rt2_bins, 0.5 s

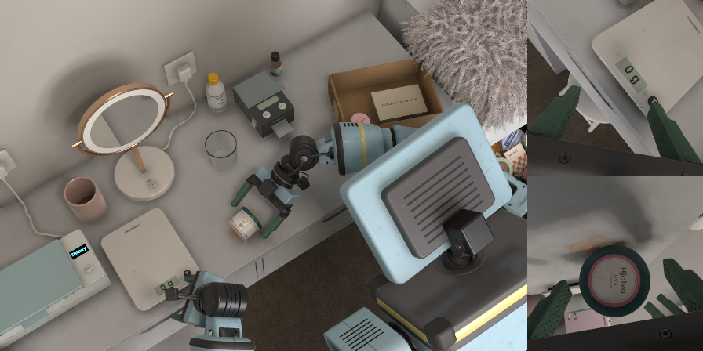R 580 255 39, -12 80 -59, -99 -14 0, 102. L 477 494 87, 52 29 -80, 63 -77 13, 75. Camera -57 564 1606, 41 -22 -89, -54 -84 -3

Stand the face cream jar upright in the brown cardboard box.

0 127 133 126 128 128 128 111 128 128 128 128 128 128 80
